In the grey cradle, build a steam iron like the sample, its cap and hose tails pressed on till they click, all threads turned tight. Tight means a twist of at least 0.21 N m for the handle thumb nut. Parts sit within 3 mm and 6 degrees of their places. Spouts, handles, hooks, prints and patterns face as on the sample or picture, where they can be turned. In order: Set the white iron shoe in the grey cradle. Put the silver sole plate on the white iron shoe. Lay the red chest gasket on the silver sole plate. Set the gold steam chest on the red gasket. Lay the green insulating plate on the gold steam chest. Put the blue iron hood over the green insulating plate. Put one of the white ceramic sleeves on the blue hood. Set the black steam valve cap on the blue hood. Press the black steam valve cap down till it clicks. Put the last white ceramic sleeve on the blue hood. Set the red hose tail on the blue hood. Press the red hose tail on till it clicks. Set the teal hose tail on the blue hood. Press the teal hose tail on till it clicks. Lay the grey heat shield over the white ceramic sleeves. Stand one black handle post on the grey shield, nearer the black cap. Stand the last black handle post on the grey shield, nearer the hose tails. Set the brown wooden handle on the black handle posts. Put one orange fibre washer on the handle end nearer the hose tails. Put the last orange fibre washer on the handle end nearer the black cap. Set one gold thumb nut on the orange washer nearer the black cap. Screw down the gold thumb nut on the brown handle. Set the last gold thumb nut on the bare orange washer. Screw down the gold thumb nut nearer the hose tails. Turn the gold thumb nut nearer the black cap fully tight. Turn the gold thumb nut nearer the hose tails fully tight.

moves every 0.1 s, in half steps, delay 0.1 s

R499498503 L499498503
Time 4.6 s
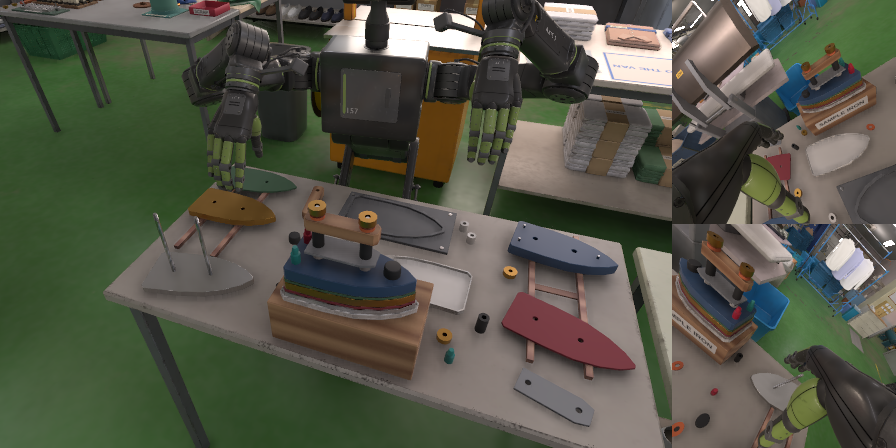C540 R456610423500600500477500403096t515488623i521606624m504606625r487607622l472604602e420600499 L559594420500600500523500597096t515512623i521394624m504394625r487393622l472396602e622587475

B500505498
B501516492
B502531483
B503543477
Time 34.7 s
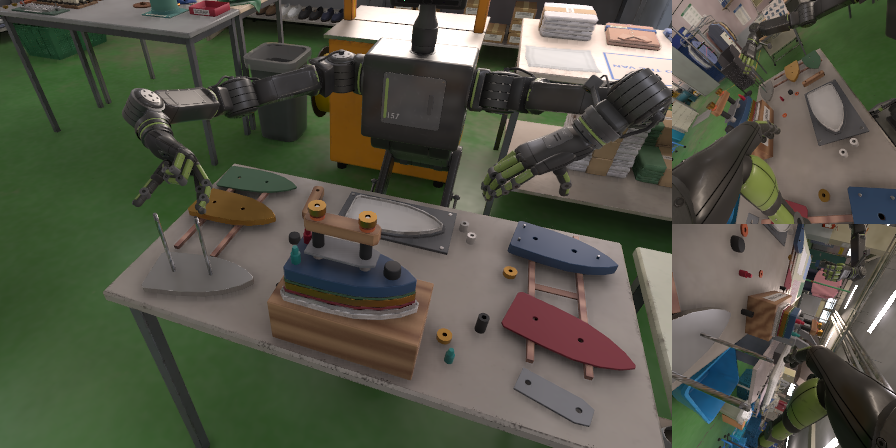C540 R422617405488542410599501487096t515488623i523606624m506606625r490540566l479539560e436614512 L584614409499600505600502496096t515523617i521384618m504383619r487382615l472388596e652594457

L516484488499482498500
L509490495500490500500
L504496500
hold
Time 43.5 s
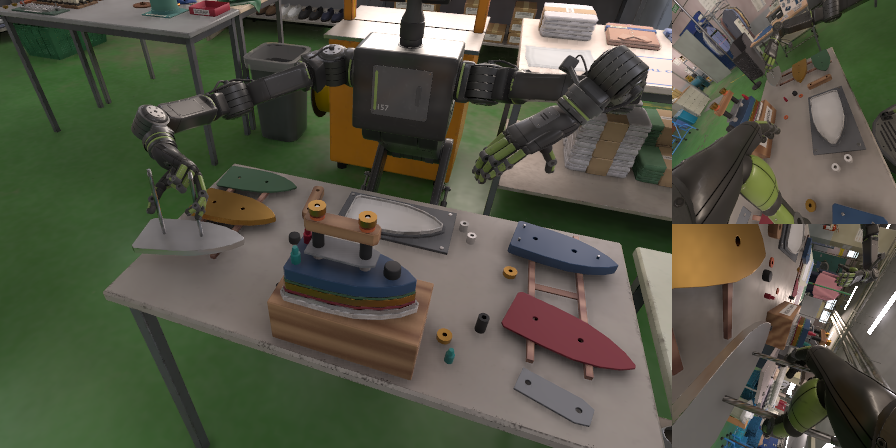C540 R417632419488541410599501487072t515501625i526595625m507582625r490543556l478542551e428623530 L581611420499600504600501508096t515523617i521384618m504383619r487382615l472387596e648593472

hold
R503482505
R506468506
R525460511
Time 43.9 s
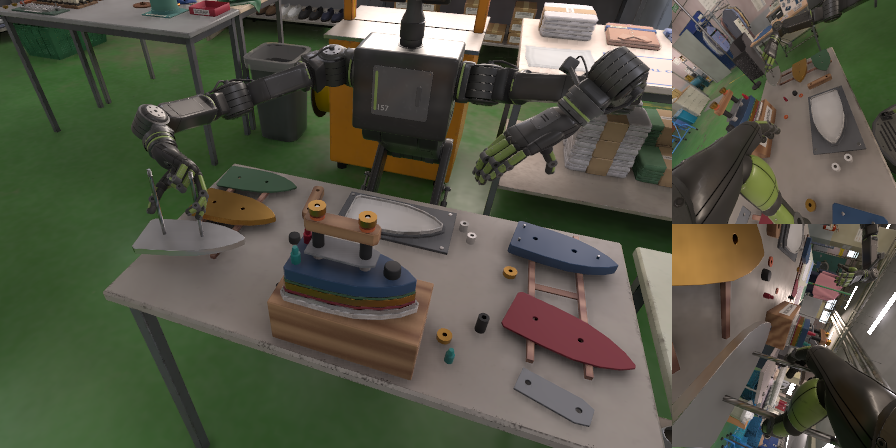C540 R417631419488542410599500487073t515501625i526595625m507582625r490543556l478542551e428623529 L581611420499600504600501508096t515523617i521384618m504383619r487382615l472387596e648593472

R548460518501502502500t499519501i497489502
R575474526501504502500
R592488530499506503500
R603498533e481506551
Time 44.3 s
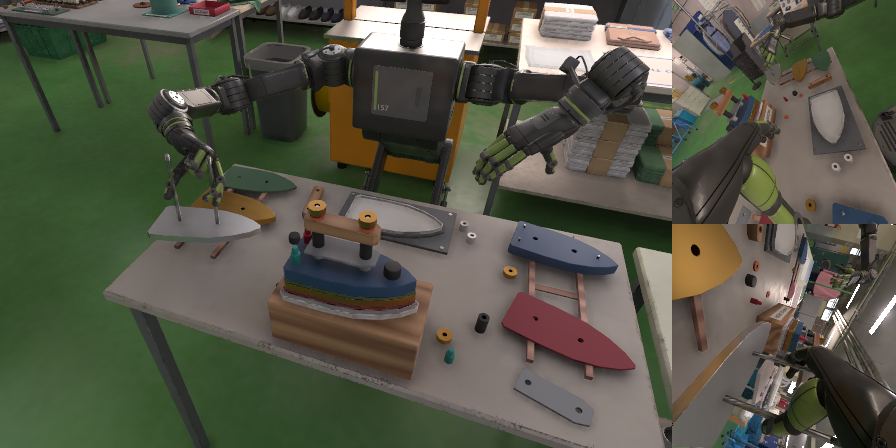C540 R428625422485542410599502484073t516501625i525596626m507582625r490543556l478542551e425623536 L581611420499600504600501508096t515523617i521384618m504383619r487382615l472387596e648593472

R605498533500504500500e484492540
R605498533500504500500
R604498532499504503500
R603498533499504503500
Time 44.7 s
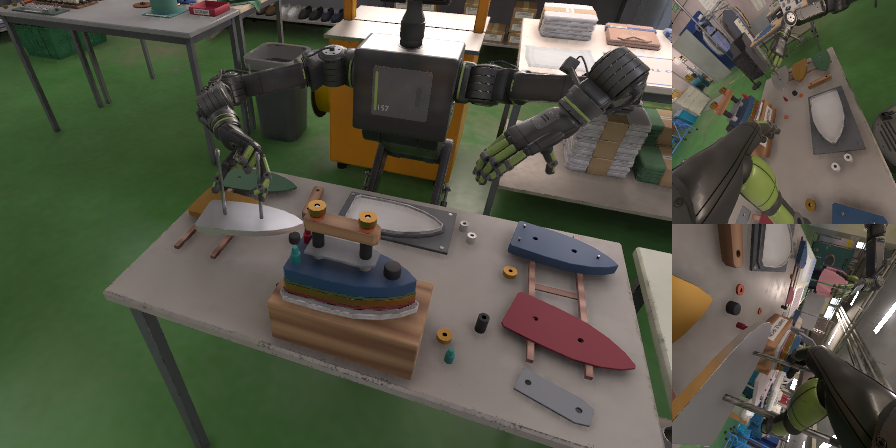C540 R450626429481541411598503481073t517501625i525596626m507582625r490543556l478542551e421622545 L581611420499600504600501508096t515523617i521384618m504383619r487382615l472387596e647593472

R605498533500504500500
R604498534500504500500
R603500533501504502500
R602500531501506502500
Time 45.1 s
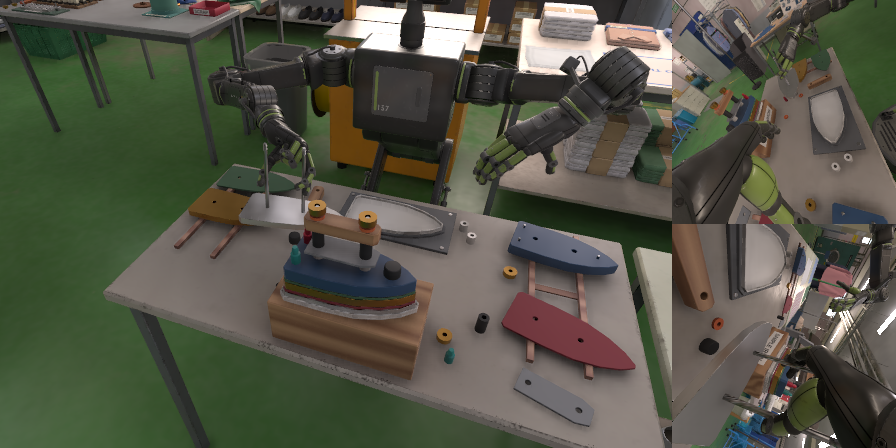C540 R472627435477541411597505477073t517501625i525596626m507582625r490543556l478542551e421620545 L581611420498600504600501508096t515523617i521384618m504383619r487382615l472387596e647593472

R602498531501506502500
R600498532501506502500
R598498533t497519500i497487501
R600500532500504500500
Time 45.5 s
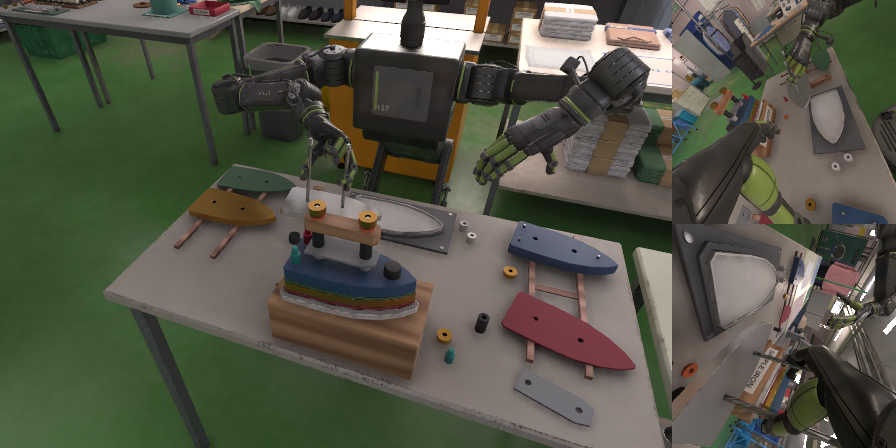C540 R494628441473541413596506473073t517501625i525597626m507582625r490543556l478542551e426622535 L581612420498600504600501508096t515523617i521384618m504383619r487382615l472387596e647593472

R600500532501506502500
R601500534499506503500
R598500533499506503500
R584508529501506502500
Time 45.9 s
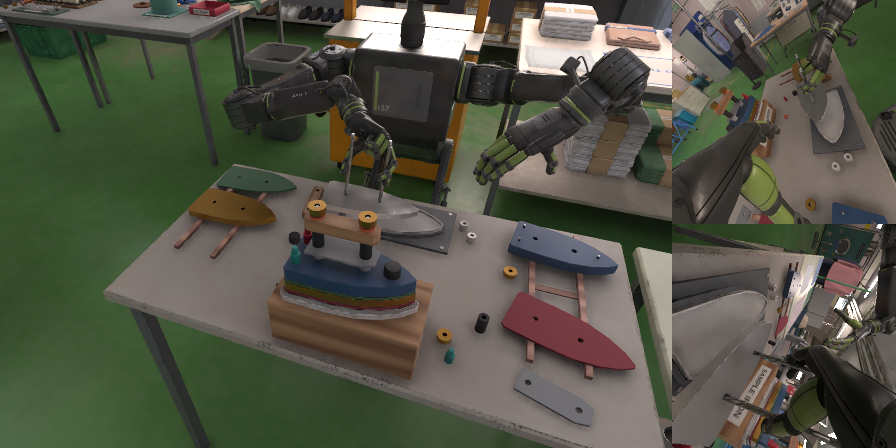C540 R516629448469541414595507470072t517501625i524596625m506582625r490543556l478542551e437625518 L582612420498600504600501508096t515523617i521384618m504383619r487382615l472387596e647593472

R567518523t496518500i498488502
R540522516
R515520510
R502514503
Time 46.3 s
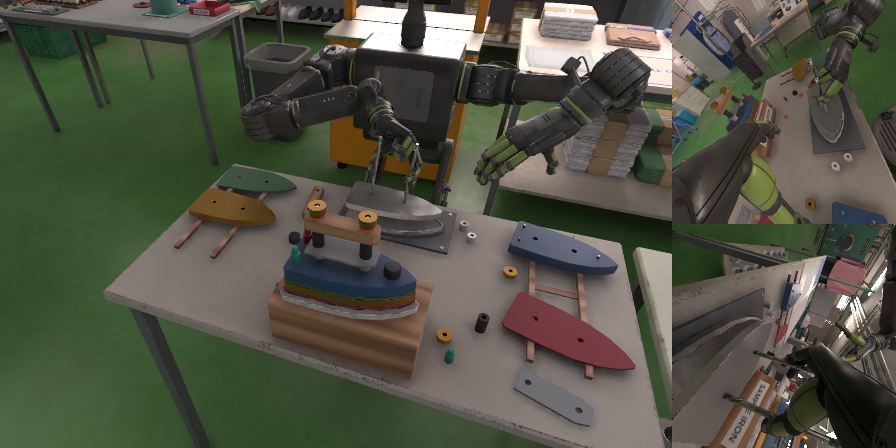C540 R529634452467541415594508467073t517501625i525596625m506582625r490543556l478542551e449627507 L582612420498600504600501508096t515523617i521384618m504383619r487382615l472387596e647593472

R499506503
hold
hold
hold
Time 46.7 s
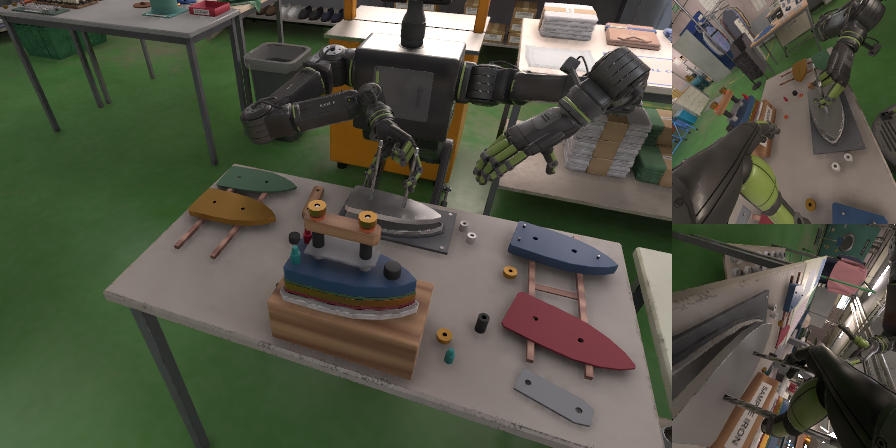C540 R529636452467541415594508468073t517501625i525596625m506582625r490543556l478542551e449629507 L582611420498600504600501508096t515523617i521384618m504383619r487382615l472387596e647593472

hold
R499494503500502500500t495518500m500496500
hold
hold
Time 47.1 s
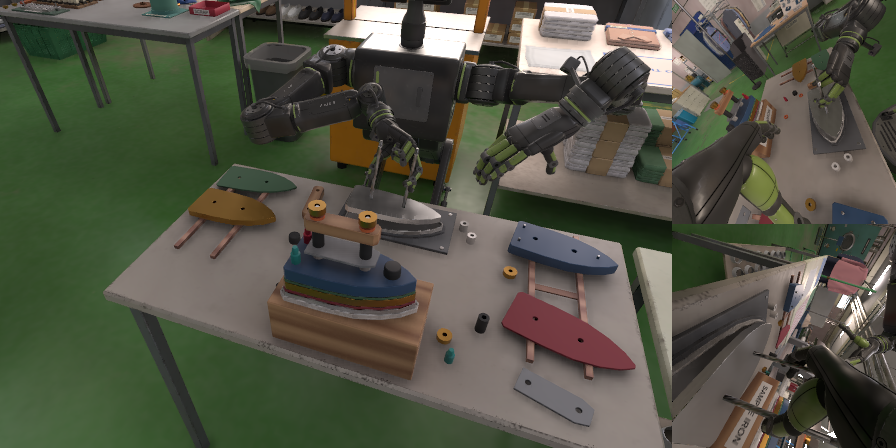C540 R529636452467541415594508467073t516501625i525596626m506582625r490543556l478542551e450629507 L582612420498600504600501508096t515523617i521384618m504383619r487382615l472387596e647593472

hold
hold
hold
R498496504
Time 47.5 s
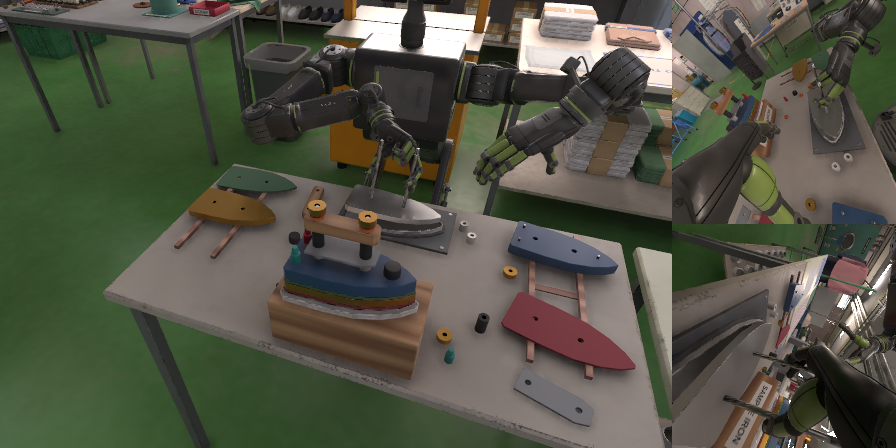C540 R529636452466541415594508467073t515501625i525596626m506583625r490543556l478542551e450629507 L582612420498600504600501508096t515523617i521384618m504383619r487382615l472387596e647593472

R496496505
hold
hold
R499496503
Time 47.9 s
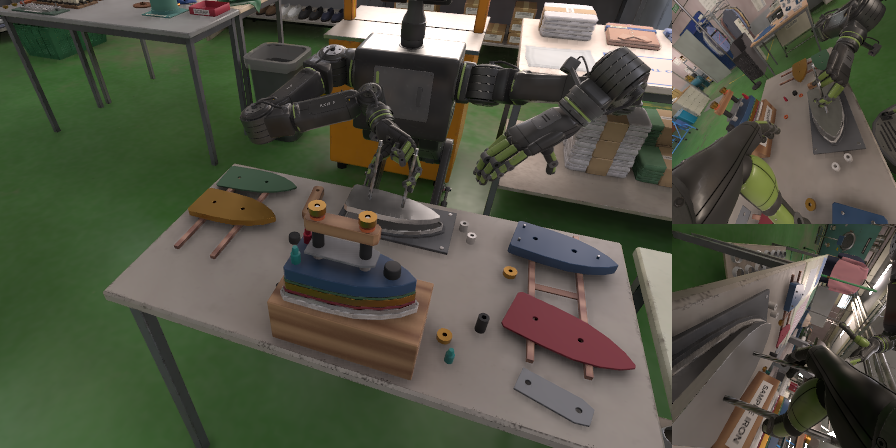C540 R528636452466541415594508467073t515501625i525596626m506583625r490543556l478542551e449629507 L582612420498600504600501508096t515523617i521384618m504383619r487382615l472387596e647593472

hold
R499494503500502500500t498517500
R497494502497508499500
R497496502497510499500
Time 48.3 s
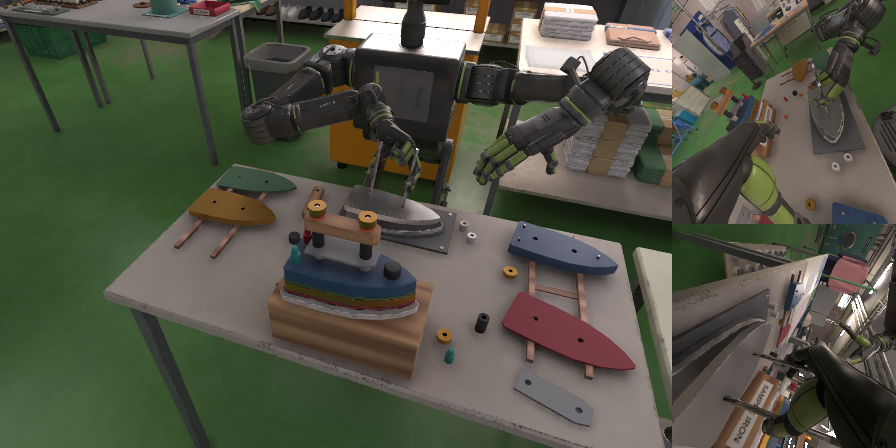C540 R528636452465541416594508466073t515501625i525596626m506583625r490543556l478542551e449629507 L582612420498600504600501508096t515523617i521384618m504383619r487382615l472387596e647593472

R497500502499510498500
R498504501
R503508501
R507506500
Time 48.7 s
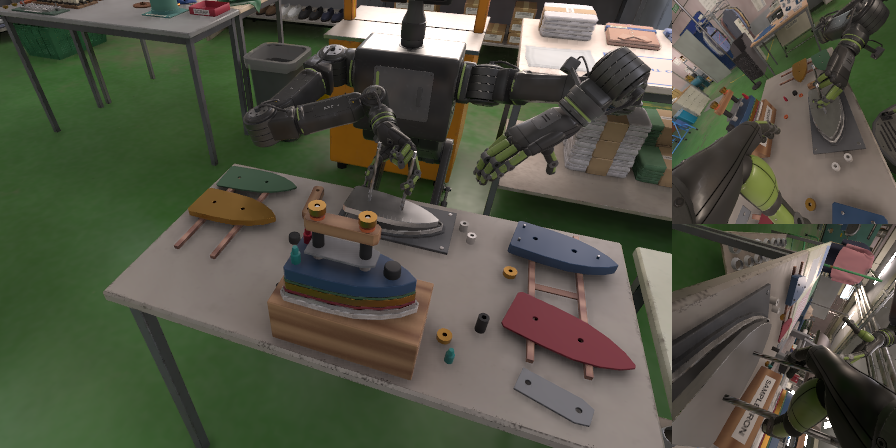C540 R528638451461541417591507460073t516501625i525596626m506583625r490543556l478542551e451630506 L582612420498600504600501508096t515523617i521384618m504383619r487382615l472387596e647593472

R512500500
R507498500499500498500
R500500504498500497500
R494502506499500494500
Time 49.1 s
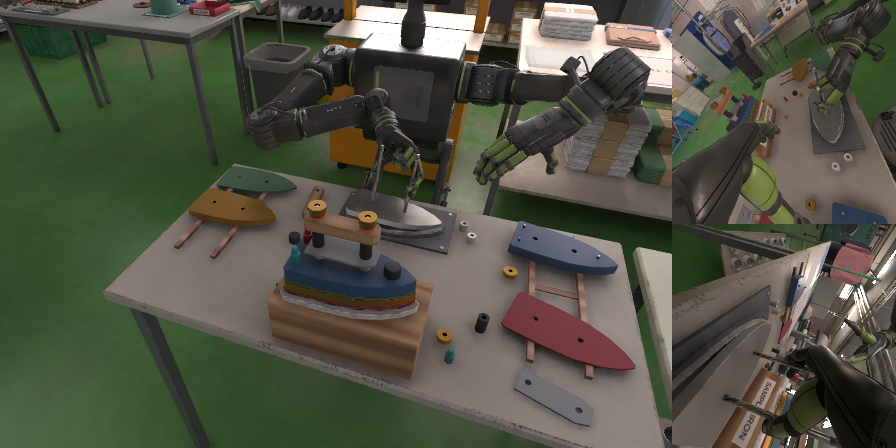C540 R529639451461540417592506460073t516501624i525596626m506582625r490543556l478542551e453632505 L582612420498600504600501508096t515523617i521384618m504383619r487382615l472387596e647593472

R494500506499500494500
R493500504497500495500
R493502504497500495500
R494502506497500495500
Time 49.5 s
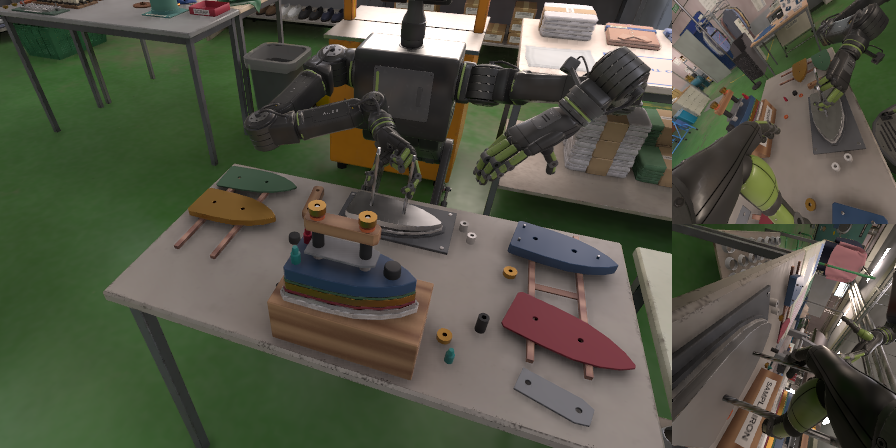C540 R528640451463541417592502460073t516501624i525596626m506582625r490543556l478542551e451634507 L582612420498600504600501508096t515523617i521384618m504383619r487382615l472387596e647593472

R494502506499500494500
R495504503
R497506502
R498506504
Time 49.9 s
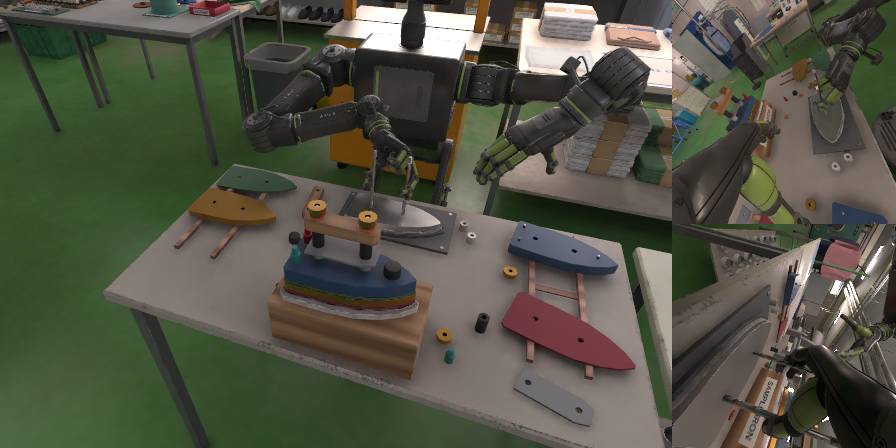C540 R527642451464541416592499460073t515501624i525596626m506583625r490543556l478542551e449636509 L582611420498600504600501508096t515523617i521384618m504383619r487382615l472387596e647593472

hold
hold
Rt501517501m501494500
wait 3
R499504505t501511501i499492501m501496499
Rt500502500i500499500m500499500
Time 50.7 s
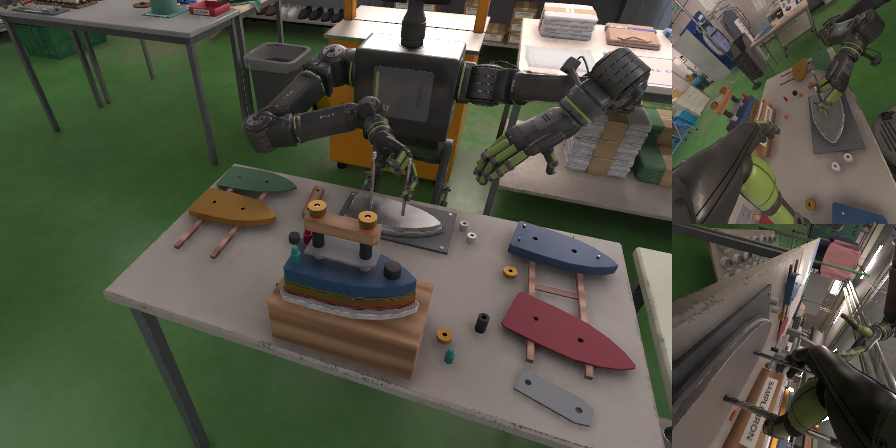C540 R527642451464541416592498460073t514501625i524596626m506583626r490543556l478542551e449637510 L582612420498600504600501508096t515523617i521384618m504383619r487382615l472387596e647593472

Rt500498500i500502500m500502500
Rt500496500i500504500m500503500
Rt500493500i500504501m500511500r500499501l500499501
Rt501488498i500505499m500523499r500499502
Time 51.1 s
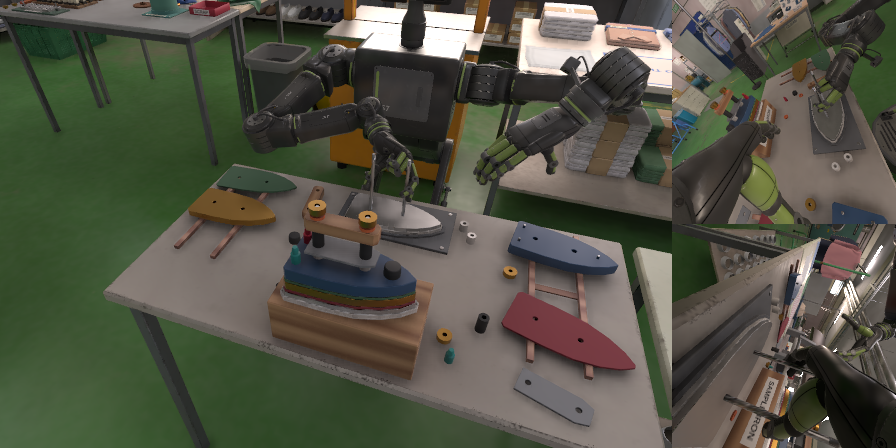C540 R527643451464541416592499460082t514497624i524601625m506587626r490543556l478542551e449637510 L582611420498600504600501508096t515523617i521384618m504383619r487382615l472387596e647593472

Rt501493498i500506498m500522498r500498506l500499504
Rt501497499m500510499r500499504l500499504
Ri500502500m500499500l501499506
Ri500498501r500498503
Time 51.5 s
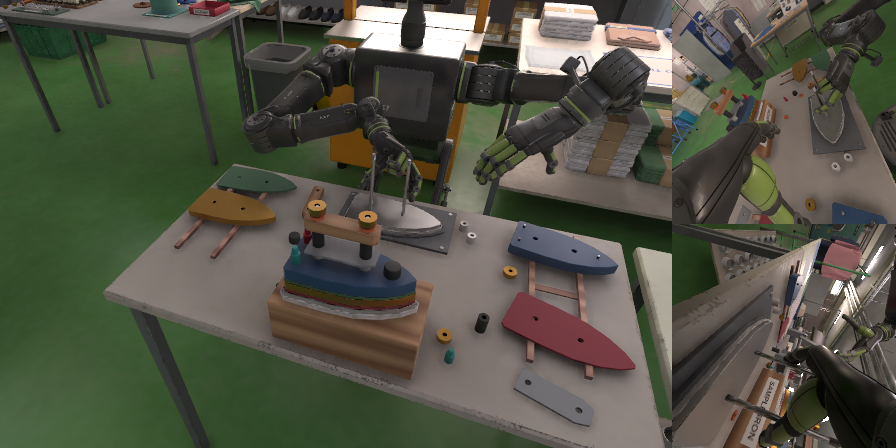C540 R527643451464541416592499460096t515489623i524607623m506608625r490541561l478540555e449637510 L582611420498600504600501508096t515523617i521384618m504383619r487382615l472387596e647593472

Rr500498503l501499504
Rr500499503l500500502
hold
Rr500501501
Rr500501501
hold
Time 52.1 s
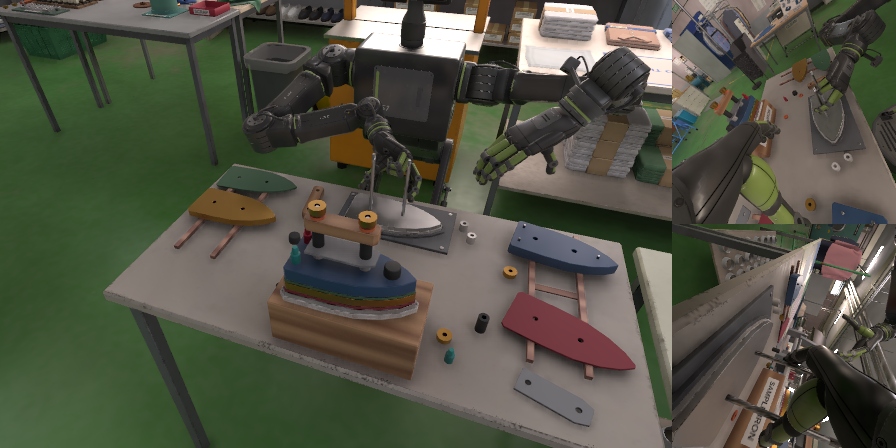C540 R527643451464541416592499460096t515489623i524605624m506606625r491540565l478539559e449637510 L582612420498600504600501508096t515523617i521384618m504383619r487382615l472387596e647593472

Rr499500501
hold
Rr500500501
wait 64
R499484503 L504506491498494501500t500501500
R499468503e499474491 L508516479497488499500
R499446503 L514530464495482499500
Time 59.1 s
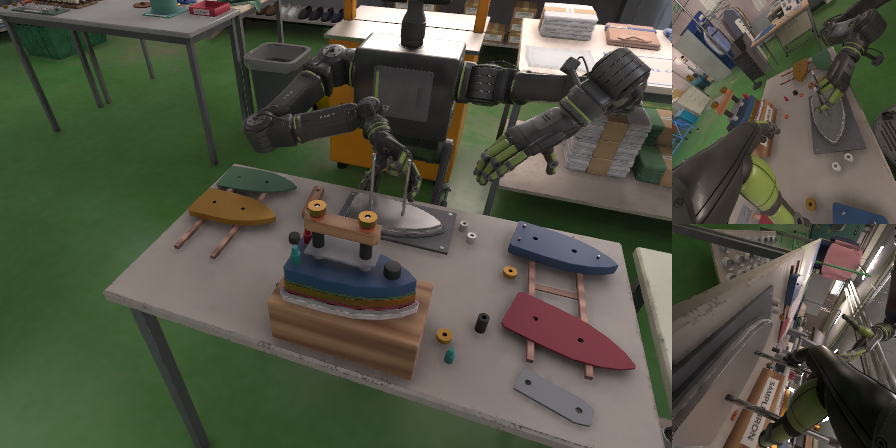C540 R527642451464541416592499460096t515489623i524605624m506605625r490540566l478539559e449637510 L582612419498600504600502509096t515523617i521384618m504383619r487382615l472387596e647594472

R499428503 L517540450495476499500
R499410503 L519550438493470500500
R498400501 L520554431492466498500
R495396503502500499500 L521558430492464498500
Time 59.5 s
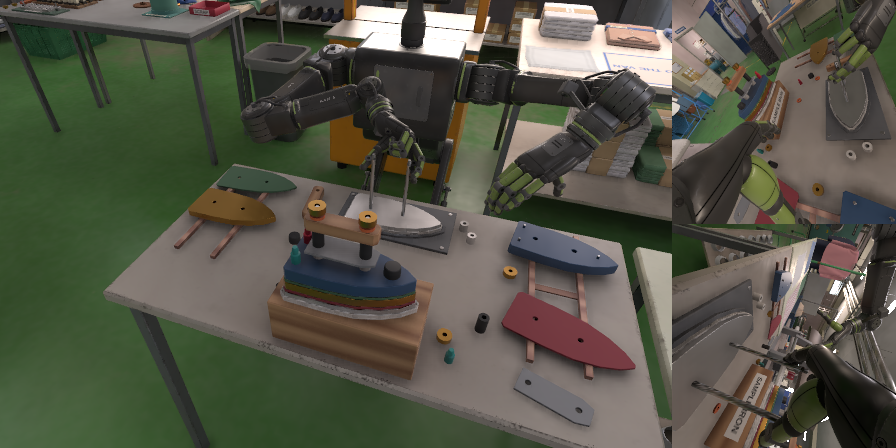C540 R527627451464541416592499460096t515489623i524605624m506605625r490540566l478539559e450626506 L586621408499600500596501526096t515523617i521384618m504383619r487382615l472387596e648597472

R486402504505502497500 L520560428491462496500
R468436505514506492500 L520558428491464496500e490510492
R453472507524508486500 L519558429491464496500
R444492507529510483500 L520558428491464496500
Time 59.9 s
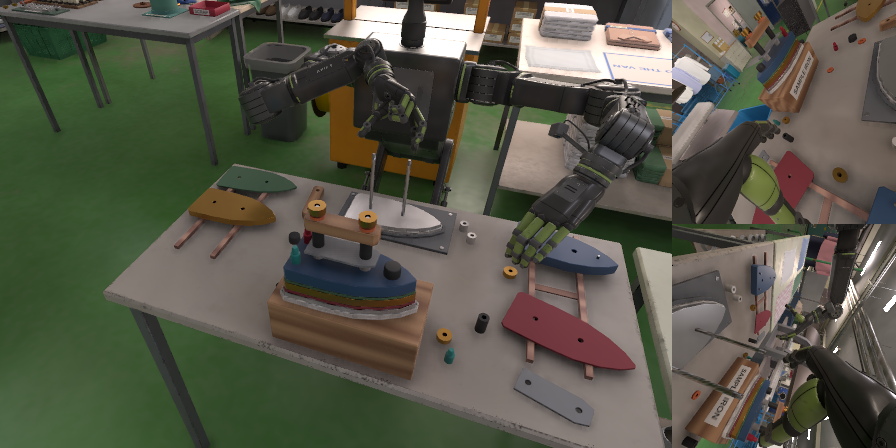C540 R524609452464547419591498458096t515489623i524605624m506605625r490540566l478539559e450614505 L591634392502600495586501551096t515523617i521384618m504383619r487382615l472387596e647600470

R441496507529510483500 L520558431493464495500
R443496506530510485500 L518552436493468495500
R444498507530510485500 L516544444494472497500
R444498507529510483500 L511530459495478499500
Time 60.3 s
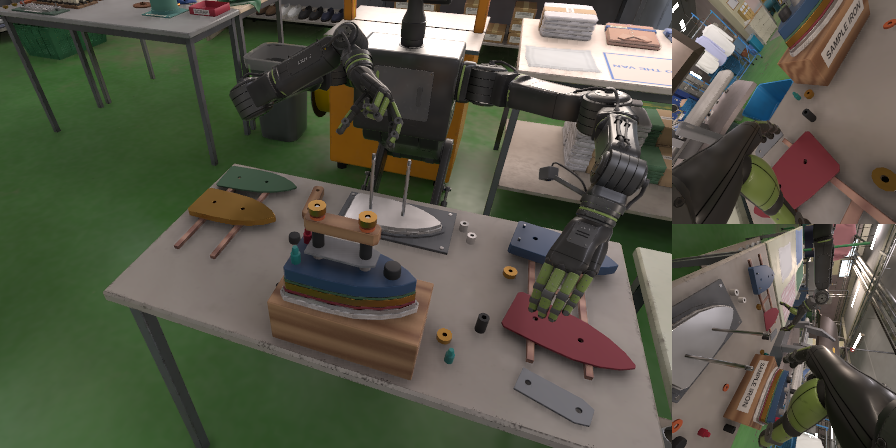C540 R512609453466568435588497452096t515489623i524605624m506605625r490540566l478539559e444613510 L596647376507599491570502572096t515523617i521384618m504383619r487382615l472387596e641603466

R444498507528510481500 L505518474495486499500
R443496506527510482500 L503506489496494498500
R441498507527510482500 L502500499
R443500506528510481500
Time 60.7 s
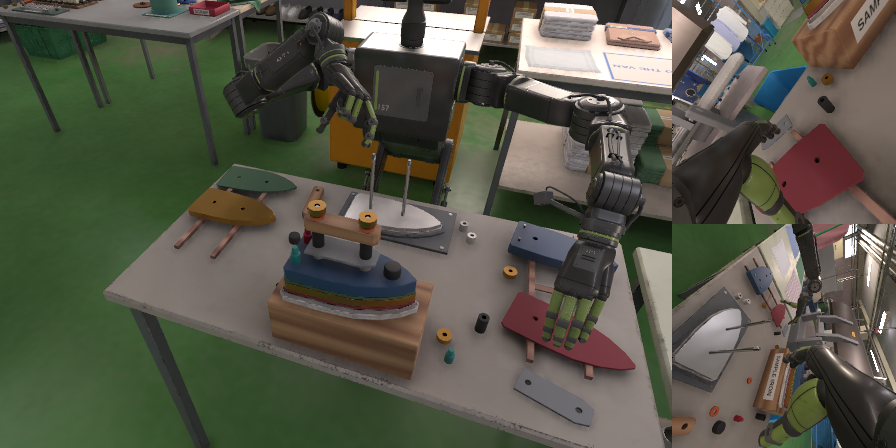C540 R500609455473584453583497445096t515489623i524605624m506605625r490540566l478539559e439614514 L598653369509599489561503579096t515523617i521384618m504383619r487382615l472387596e638605463

R441500507527510479500
R441498507527510479500
R441498507527510479500
R443500506526510480500
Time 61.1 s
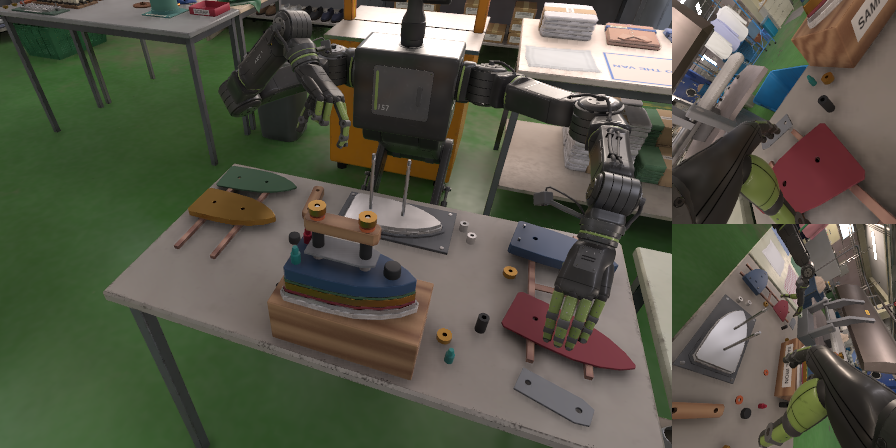C540 R488610457484595474579497439096t515489623i524605624m506605625r490540566l478539559e435615519 L598653369509599489561503579096t515523617i521384618m504383619r487382615l472387596e638605463

R444502507526510480500
R448500507525508483500
R455500506521508485500
R468500505515506489500e493494508
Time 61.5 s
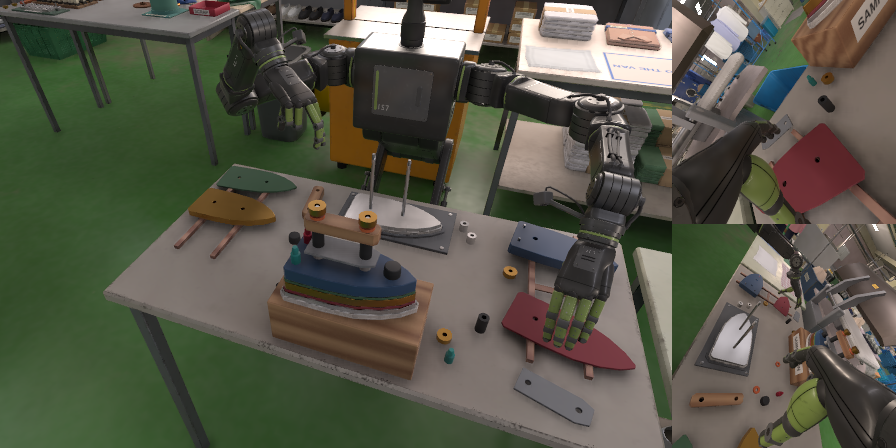C540 R477611459497600494574498433096t515489623i524605624m506605625r490540566l478539559e433616521 L598653369509599489561503579096t515523617i521384618m504383619r487382615l472387596e638605463

R479500503508504493500
R489498502502502496500
R497498502502500499500 L499498503
hold
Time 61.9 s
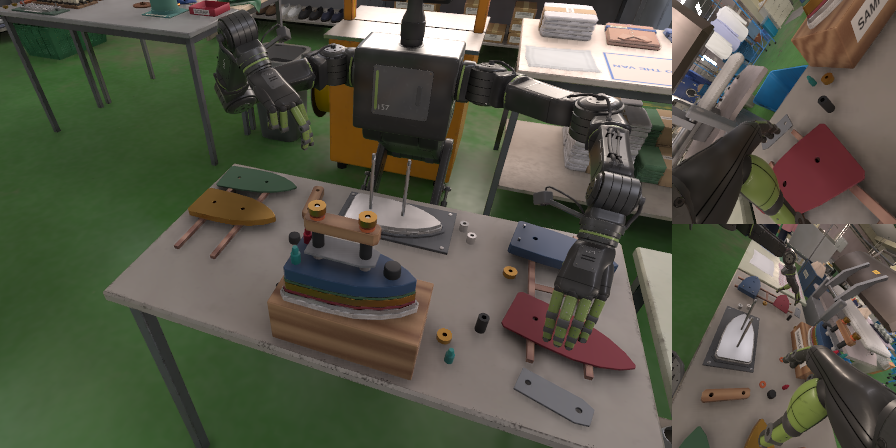C540 R472611459504600501572498430096t515489623i524605624m506605625r490540566l478539559e432615523 L598653370509599489561503579096t515523617i521384618m504383619r487382615l472387596e638605463

hold
hold
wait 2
L498496501
hold
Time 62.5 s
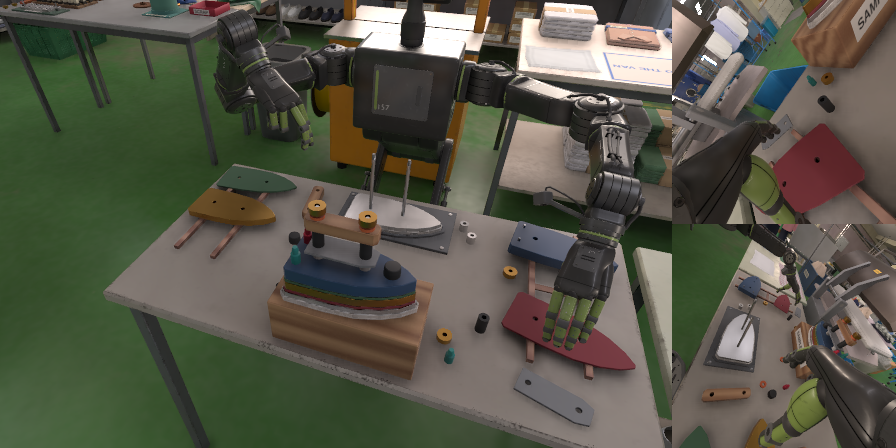C540 R472611459503600502572499431096t515489623i524605624m506605625r490540566l478539559e432615523 L598653369509599489561503579096t515523617i521384618m504383619r487382615l472387596e638605463

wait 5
L499496503
hold
hold
L500510504t500499500i500502501m500502501r500502501l499500500
L500526504t500497501m500501500
L500536504500498500500t500493503i500504502m500502501
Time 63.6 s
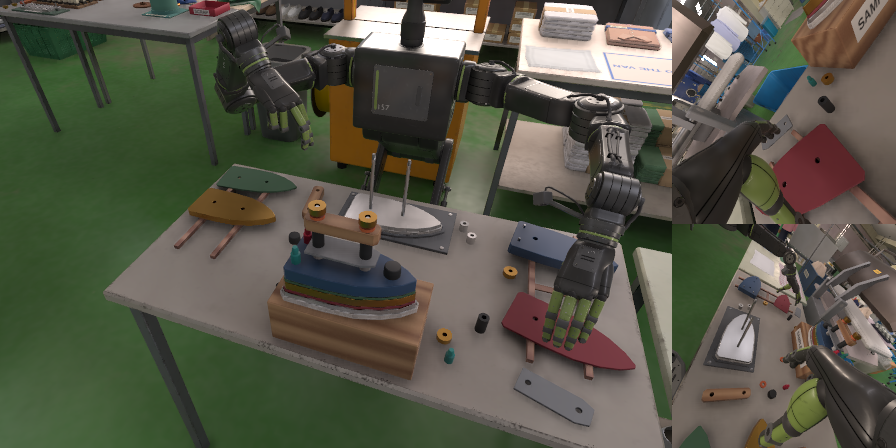C540 R472611459503600502572499431096t515489623i524605624m506605625r490540566l478539559e432615523 L598653370509599489561503579096t515523617i521384618m504383619r487383615l472387596e638605463

L500536504t500498501i500501500m501500500l500499499e500508500
L500530504t500496502i500503501m500502501
L499522503t500503498i500498499m500500501
L499514503t500503499
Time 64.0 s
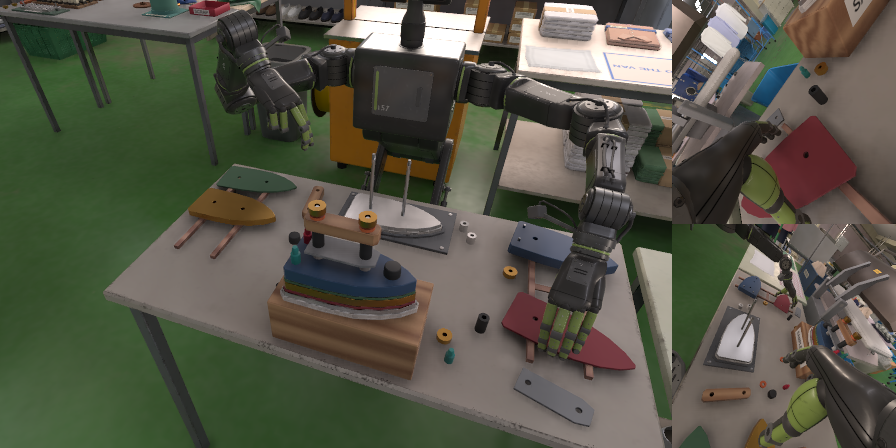C540 R472611459503600502572499430096t515489623i524605624m506605625r490540566l478539559e432615522 L598661370509599489560503580096t515519619i521387619m504384620r487384616l472389598e638607463

hold
hold
L499498503
hold
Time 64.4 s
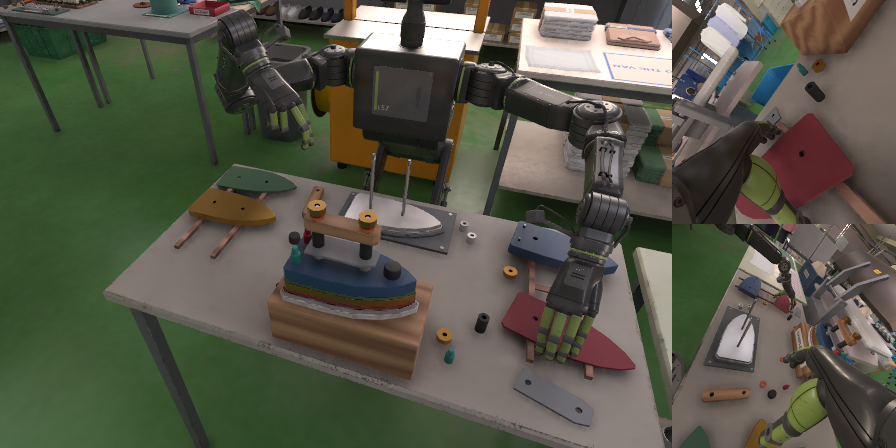C540 R472611459503600502572499431096t515489623i524605624m506605625r490540566l478539559e432615522 L598664370509599489560503580096t515522618i521385619m504384621r487384616l472389598e638608463

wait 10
Lt500494503i500505504m500507504r500505503l500508506
Lt500487506i500511506m500513505r500511505l500509506
Lt500487506i500514506m500514504r500511505
Lt500489503i500509503m500511501r500510503l500504502
Lt500501500i500499500m500501500r500507501
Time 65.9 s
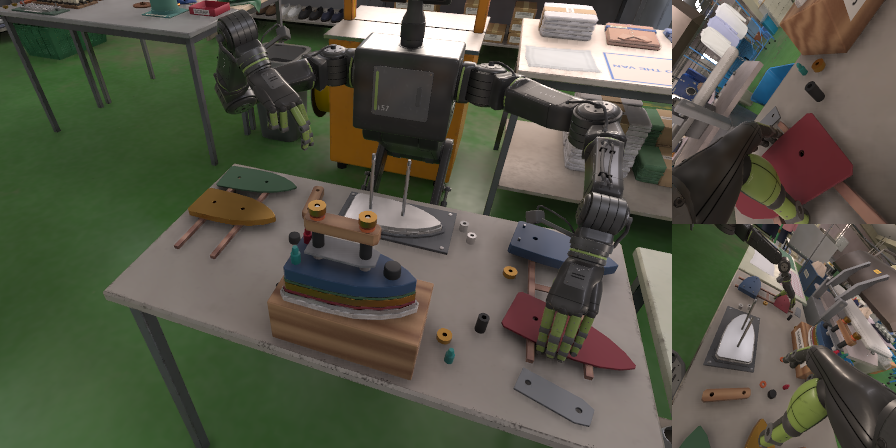C540 R472611459503600502572499431096t515489623i524605624m506605625r490540566l478539559e432615522 L598664370509599489560503580096t515513623i521393624m504396625r487394621l472398604e638608463

Lt500494502i500501501m500501501r500504500l500501501
Lt500486504i500505502m500502501r500501500
Lt500479505i499509503m500504501r500501500
Lt500481504m500505500r500503501
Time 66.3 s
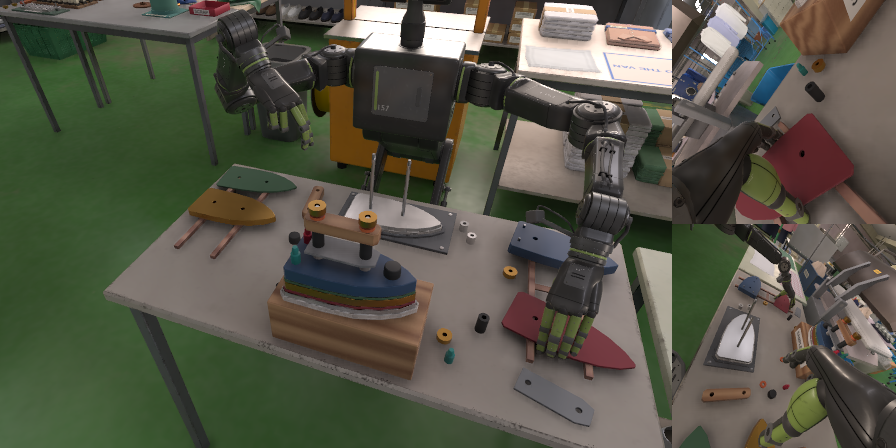C540 R472611459503600502572499431096t515489623i524605624m506605625r490540566l478539559e432615522 L598663370509599489560503580096t515513623i521393624m504396626r487398621l472400605e638608463

Lt500481504i500511503m500507500l499500500
hold
hold
hold
hold
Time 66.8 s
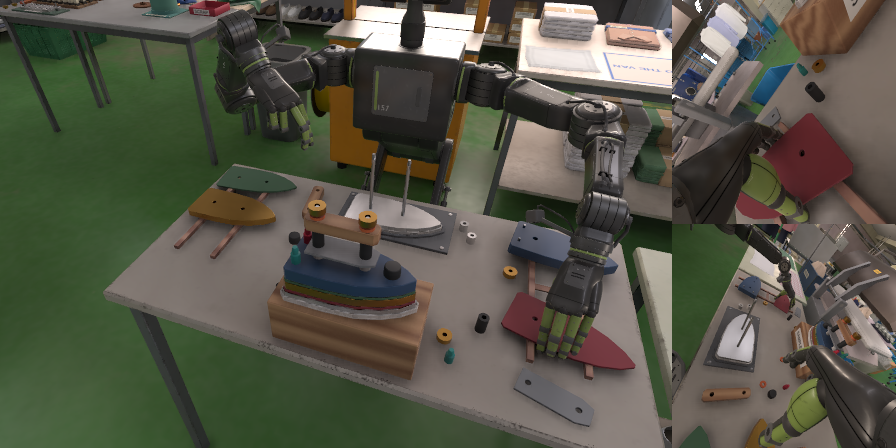C540 R472611459503600502572499431096t515489623i524605624m506605625r490540566l478539559e432615522 L598663370510599489560503580096t515511623i521394624m504397625r487398622l472403606e638608463

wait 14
L501484502
L499466503
L491440505t499482504r501503500l500499499
L482424513
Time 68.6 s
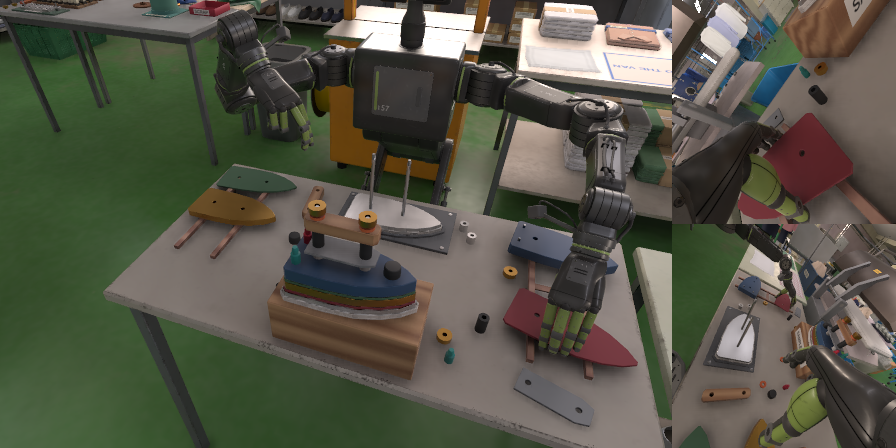C540 R472611459503600502572499431096t515489623i524605624m506605625r490540566l478539559e432615522 L598659370510599489560503580096t515511623i521394624m504397625r487398622l472403606e638607463

L461424528500496500500
L441432542500492500500t499482504i499510503m500507501r500503501l500498499e500456507
L426444552500492500500t501490501i500506501m500505500r500502500l500496498e497456506
L425454553500492500500t501510497i500498498m500499499r499500500
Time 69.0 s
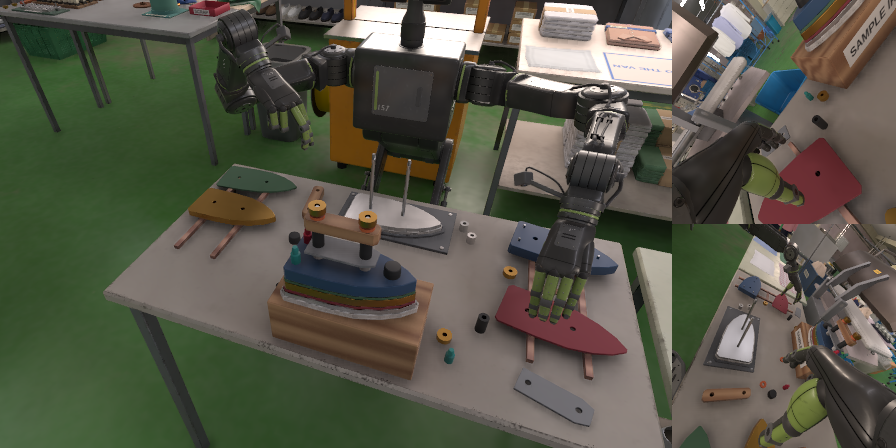C540 R472611459503600502572499431096t515489623i524605624m506605625r490540566l478539559e432615522 L588644376510599489558503582075t514494627i521404627m504404626r488401622l473405607e639600465

L451472535t501510498i500497499m500499499r500499499
Lt500514497i500495498m500496500r500499500l499497499
L499498503t500505498
Lt500503499
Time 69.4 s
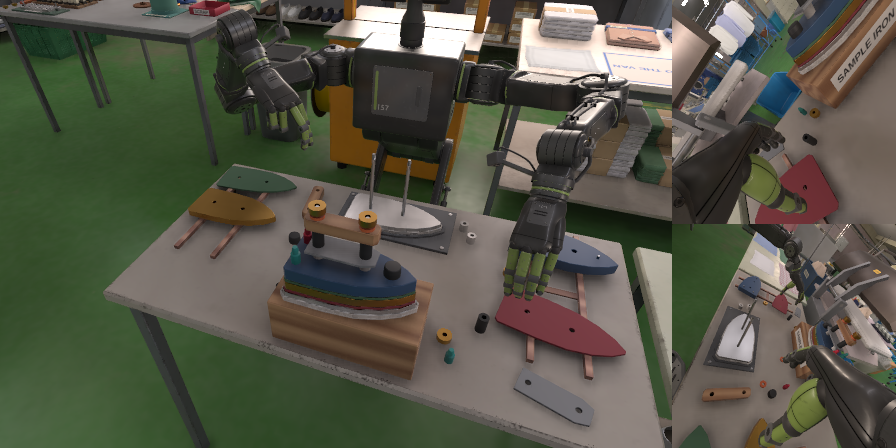C540 R472611459503600502572499431096t515489623i524605624m506605625r490540566l478539559e432615522 L580640382510599490555503583086t515504625i521402626m504402625r488401622l473403606e638595466

hold
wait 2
Lt500505500i500495500m500495500r500494500l500496498
Lt500514495i500483493m500483494r500483494l500487492
Lt498517492i500483492m500482493
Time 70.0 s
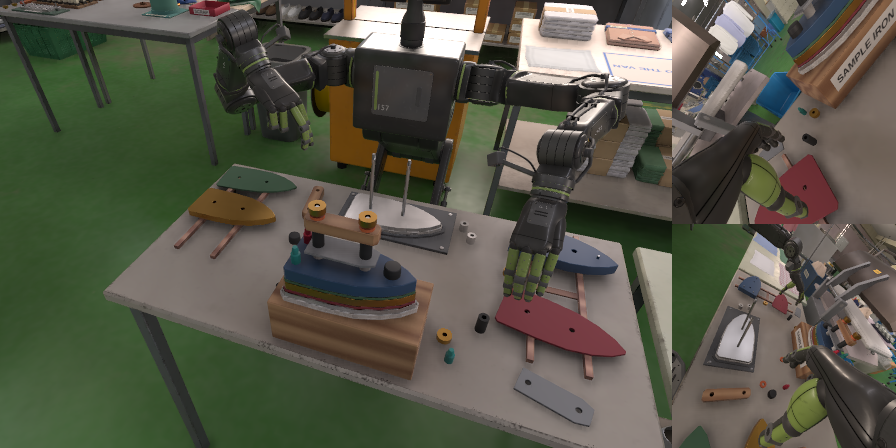C540 R472611459503600502572499431096t515489623i524605624m506605625r490540566l478539559e432615522 L580640382510599490555503583095t515509624i521398625m504398625r488398622l472399604e638595466

Lr500488494
Lt500506496l500495496
Ll500496497
hold
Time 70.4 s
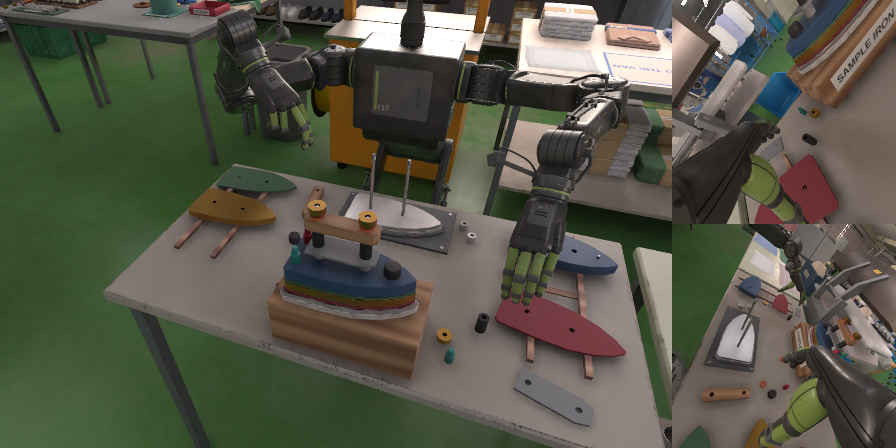C540 R472611459503600502572499431096t515489623i524605624m506605625r490540566l478539559e432615522 L580640382510599490555503583096t514523618i521383617m504382619r487383615l472388597e638595466

Lt501500499
hold
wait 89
L509504499
L521514492
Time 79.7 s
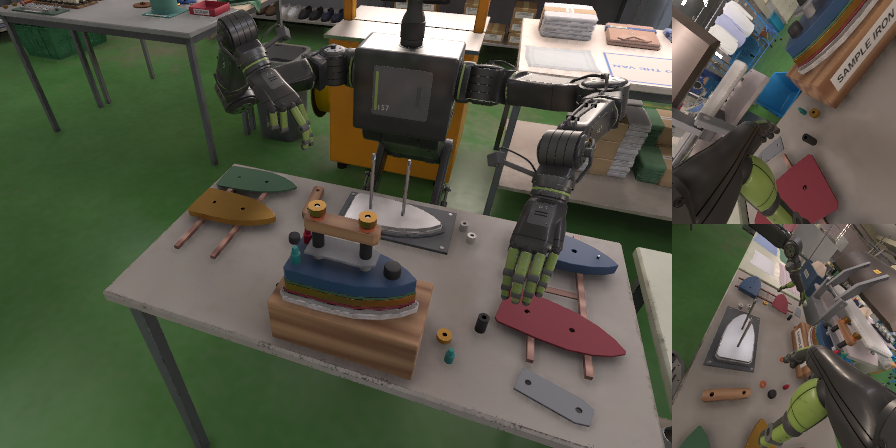C540 R472611459503600502572499431096t515489623i524605624m506605625r490540566l478539559e432615522 L580640382510599490555503583096t515523617i521383617m504382619r487382615l472386595e638595466

L538526485
L550534482
L553538480
L552536481499498498500
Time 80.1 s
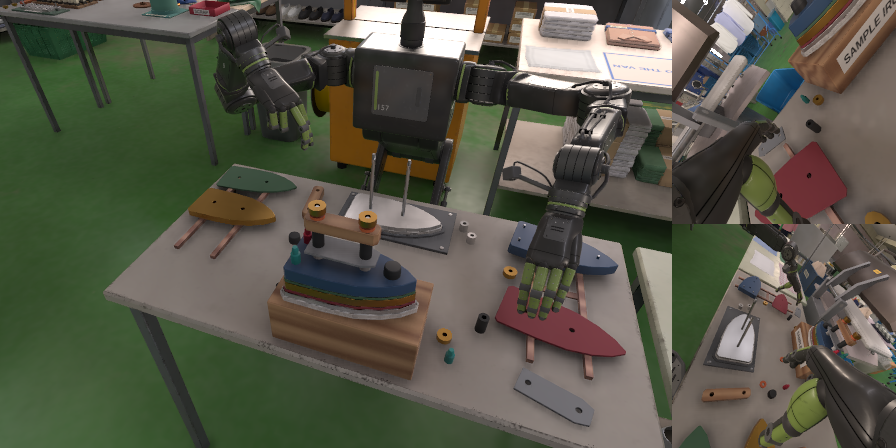C540 R472611459503600502572499431096t515489623i524605624m506605625r490540566l478539559e432615522 L588646379510599490555503583096t515523616i521383617m504382619r487382615l472386595e641599466

L539528487
L524516493
L512506497
L504500500
